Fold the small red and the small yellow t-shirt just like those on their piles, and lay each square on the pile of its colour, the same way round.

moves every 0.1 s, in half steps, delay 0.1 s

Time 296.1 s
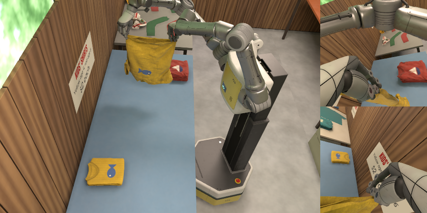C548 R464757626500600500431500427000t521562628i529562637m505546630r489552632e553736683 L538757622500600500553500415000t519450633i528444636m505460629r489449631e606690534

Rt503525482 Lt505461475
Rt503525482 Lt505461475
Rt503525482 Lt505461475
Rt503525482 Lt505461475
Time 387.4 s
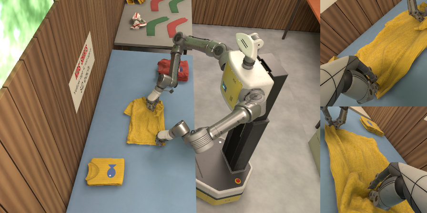C548 R508892601500600499426500433000t519553630i526564636m505559635r488555631e557808695 L525892525500600500598500481000t520445629i527435636m506442634r489444632e567783455

R496456502t504531480r500499500 L493476500t503472482e494476506
R494456501502504501500t504531480i493471486e489470502 L493474500t503472482
R494456501t504531480e489464502 L493474500t503472482
R497464501500502500500t504531480 L494478498t503472482
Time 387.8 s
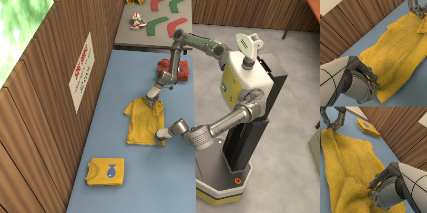C548 R507884602500600500424500435000t519553630i527564636m505559635r488554631e556803696 L523887525500600500598500481000t520445629i527435636m506442634r489445632e566779455

R502482501t504531480 L498488499t503472482
Rt504531480 Lt503472482
R501498498t504531480 Lt503472482
Rt504531480 Lt503472482
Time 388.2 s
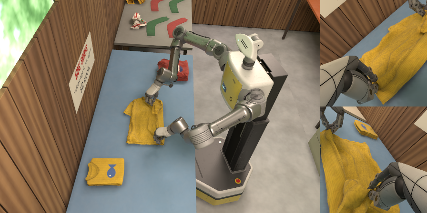C548 R506879602500600500423500436000t519553630i527564636m505559635r488554631e555799697 L522884526500600500598500481000t520445629i527435636m506442634r489445632e566777456

Rt504531480 Lt503472482
Rt504531480 Lt503472482
Rt504531480 L504500498t503472482
Rt504531480 Lt503472482
Rt504531480 Lt503472482
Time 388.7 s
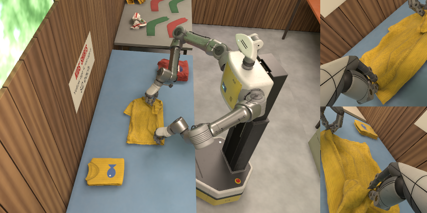C548 R506879602500600500423500436000t519553630i527564636m505559635r488554631e555799697 L522885525500600500598500481000t520445629i527435636m506442634r489445632e566777455

Rt504531480 Lt503472482
Rt504531480 Lt503472482
Rt504531480 Lt503472482
R502494501t504531480 L501496498t503472482
R499486502500502500500t504531480 L498494499t503472482
R497478501500504500500t504531480 L494494498t503472482
R496474502t504531480 L491492499t503472482
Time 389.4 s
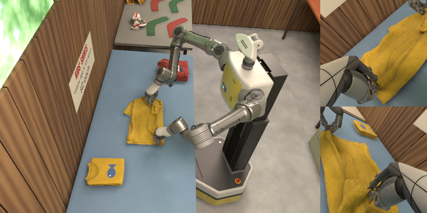C548 R505877602500600500422500437000t519553630i527564636m505559635r488554631e555798697 L521884525500600500598500481000t520445629i527435636m506442634r489445632e566776456

R490472505500504500500t504531480 L487492499t503472482
R481472507500508500500t504531480 L481492500t503472482
R475486505500508500500t504531480 L477496499t503472482
R471506505502506501500t504531480 L475502498t503472482
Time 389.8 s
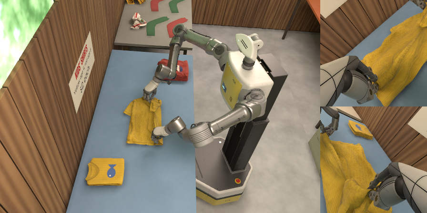C548 R502872604500600499420500440000t519553630i527564636m505559635r488554631e555794697 L517883525500600500598500481000t520445629i527435636m506442634r489445632e566775456

R470518502502506501500t504531480 L478506500t503472482
R472524503500506500500t504531480 L481510500t503472482e490508515
R476526501499504502500t504531480 L484512499t503472482
R478528500499504502500t504531480 L487510499t503472482
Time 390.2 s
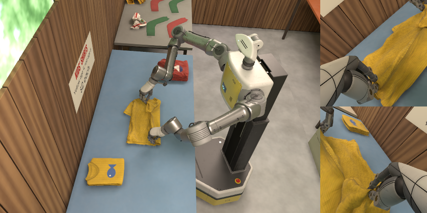C548 R494878604500600500418500443000t519553630i527564636m505559635r488554631e553798695 L512885525500600500598500481000t520445629i527435636m506442634r489445632e564776459

R483530501500506500500t504531480 L487512499t503472482
R487532499t504531480 L488514500t503472482
R490530501501504503500t504531480 L491512499t503472482
R494526498t504531480 L493510500t503472482
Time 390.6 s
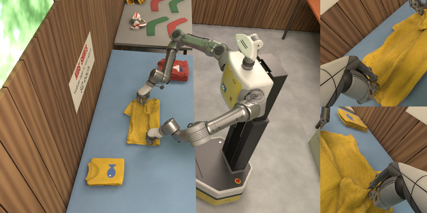C548 R490885605500600500416500446000t519553630i527564636m505559635r488554631e552804692 L509889525500600500598499481000t520445629i527435636m506442634r489445632e563779460

R498518499t504531480 L496508500t503472482
R498512499500502500500t504531480 L498504499t503472482
R501506498t504531480 L501502498t503472482
Rt504531480 Lt503472482
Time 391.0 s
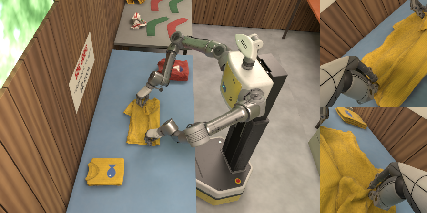C548 R490888605500600499415500447000t519553630i527564636m505559635r488554631e552807691 L508890526500600500598500481000t520445629i527435636m506442634r489445632e563781461

Rt504531480 Lt503472482
Rt504531480 Lt503472482
Rt504531480 Lt503472482
Rt502522488i495477490m501490495r500503500 Lt501480489i495524489m500507496r500497500
Rt499501499i497490496m501499498r500509500 Lt498501500i497511495m500499499r500492500
Rt497484504i497502499m501506500r500512500 Lt496517505i497500499m501493501r500491499
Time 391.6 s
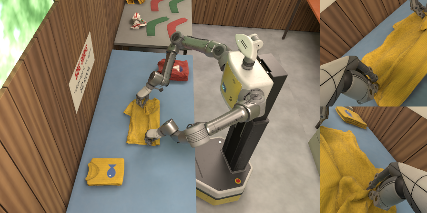C548 R490888605500600500415500447000t519553630i532561635m506560635r488557631e552807691 L508890526500600500598500481000t520446629i529436636m506441634r489442632e563781461

Rt496480505i494506500m501507500r500510500 Lt496521506i496498499m501492501r500491500
Rt496479504i496505499m501507500r500506500 Lt496523506i497497500m501492502
Rt498490501i498504500m500504500 Lt498511502i499497500m500497501
Rt500498500i499501500m500501500 Lt500502500i500499500
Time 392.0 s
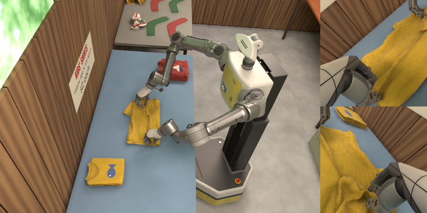C548 R490888605500600500415500447017t516533634i525566635m507567635r488567631e552807691 L508890526500600500598500481017t516467635i524434635m507433636r489434631e563781461

Rt500501500i500502501m500501500r500502500 Lr500499500
R499492497t500498500i501504500m500504500r500505500 L498494499t500501499i501496500m500497499r500496500
R496486495t500499500i501502500m500502500r500503500e490488494 L496488500t500500499i500498500m500499500r500498500
R496480495t499496500i500504500m500504500r500504500e487482491 L496482500t499504500i500496500m500496500r500496500
R498476496e490482496 L498478499i500497500m500496500r500496500
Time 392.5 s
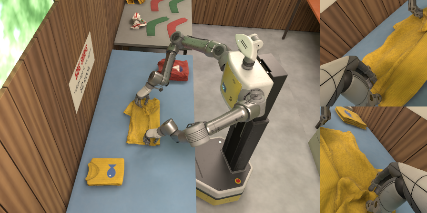C548 R489887604500600499415500447023t515531634i525570635m507570635r488571631e551804691 L507889526500600500598500481021t516468634i525431635m507431635r489430632e562779461

R499476497e494486498 L498476499i500497500
R498474496 L497476501t500501500i500499500m500499500r500499500
R495468497m500501500r500501500 L494470498t500501500i500499500m500499500r500499500
R492462495t500499500i500501500 L489462498t500501500i500499500e497462508
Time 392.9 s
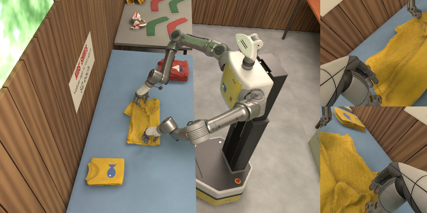C548 R488882604500600499415500447027t515529634i525573635m507573635r488573631e550802691 L506884526500600500598500481027t515471634i525428635m507427635r489427632e562776461

R480460490m500501500r500502500 L478458500t500502500i500498500m500498500r500498500
R470462488t500499500 L466458502m500499500
R458472485t500498500i500502500m500502500r500502500 L454470501t500502500i500498500m500498500r500498500
R449482484500504500500i500501500m500501500 L447480502
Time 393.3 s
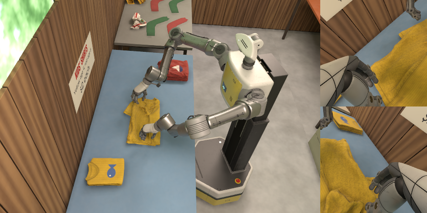C548 R482874602500600499415500447029t515528634i525574635m507574635r488575631e546796688 L499875526500600500598500481030t515472634i525426635m507426635r488425632e561766465

R445490482500506500500i500502500m500502500 L444486502t500502500i500498500m500498500r500498500
R444492483502506501500t500499500r500501500 L444490502e480496542
R446492484501506503500t500499500 L443492504t500502500i500498500m500498500
R446494487499506502500t500498500i500501500m500501500r500501500 L444492502r500499500
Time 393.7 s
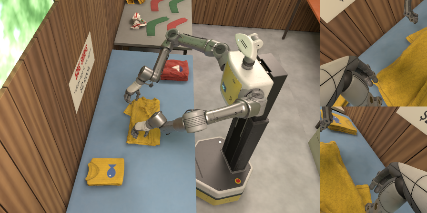C548 R470872598501600500413500451033t515526634i525576635m507576635r488576631e540797681 L486873527501600500598499481034t514474634i525424635m507424635r488423632e557765473

R452494486499506502500 L451494502t500502500
R458496488502504501500t500499500e476500463 L458496502i500499500m500499500r500499500e487518525
R469496490502504501500e480498468 L468496501e492518516
R481496493 L479496499e493514515
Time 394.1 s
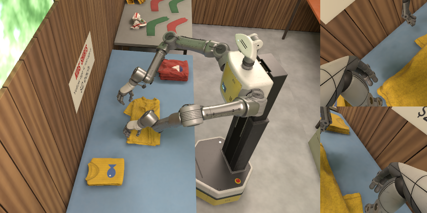C548 R459872596501600500411500454035t514525634i525576635m507576635r488577631e535796674 L475872528501600500598499481037t514476634i525423635m507423635r488422632e555766479

R492496497 L493498500e495514508
L500498500e498510503
R503498499 Le498508503
hold
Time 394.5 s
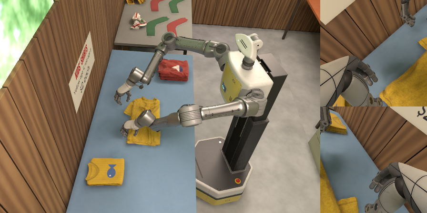C548 R457872595500600500411500455035t514525634i525576635m507576635r488577631e535796673 L473872528500600500598500481037t514476634i525422635m507422635r488422632e554767479

hold
R502500497500496500500
R505502496500492500500
R507506493499486502500
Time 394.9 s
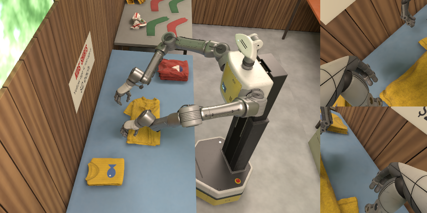C548 R457872595500600500412500452035t514525634i525576635m507576635r488577631e535796673 L473872528500600500598500481037t514476634i525422635m507422635r488422632e555768479

R508510491499482502500
R509514489500476500500t500501500i500499500m500499500
R510518488500472500500r500499500
R510526488500472500500t500504500i500498500
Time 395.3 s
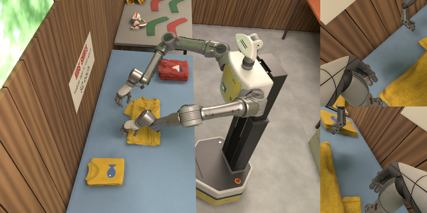C548 R458876593500600499422500437034t514525634i525576635m507576635r488577631e534796672 L473872528500600500598500481037t514476634i525422635m507422635r488422632e555768479

R509532489500472500500t500501500i500499500
R508540491500478500500
R506546494502486501500
R505544496t500499500
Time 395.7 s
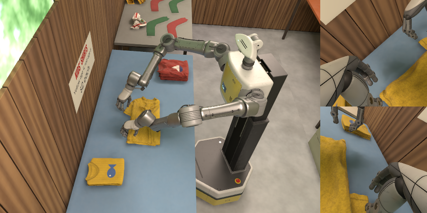C548 R459884591500600500433500426032t515527634i525575635m507576635r488576631e533797669 L473872528500600500598500481037t514476634i525422635m507422635r488422632e555768479

R504536498
R504526498e495514482
R504518500e494508484
R503508499e496508488
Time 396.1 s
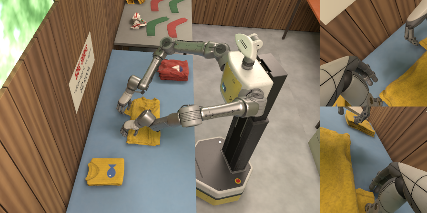C548 R459892591500600500434500425033t515526634i525575635m507576635r488576631e532801666 L473872528500600500598500481037t514476634i525422635m507422635r488422632e555768479

R504502498
hold
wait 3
R506496499
hold
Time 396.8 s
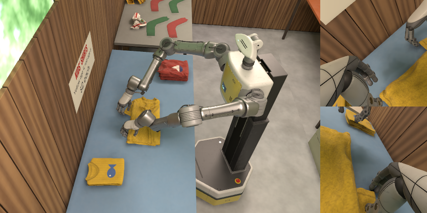C548 R459892591500600500434500425033t515526634i525575635m507576635r488576631e532802666 L473872528500600500598500481037t514476634i525422635m507422635r488422632e555768479

hold
R504498498
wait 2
R504500498
R504502498
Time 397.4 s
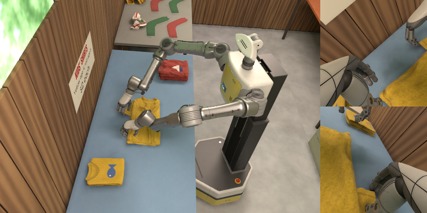C548 R460892591500600500434500425033t515526634i525575635m507576635r488576631e532802666 L473872528500600500598500481037t514476634i525422635m507422635r488422632e555768479

R504502498
R503502499t500501500i500499500m500499500r500499500
R504504500t500505499i500497499r500496500
R506504502t502521494i499489497m500494498r500494500
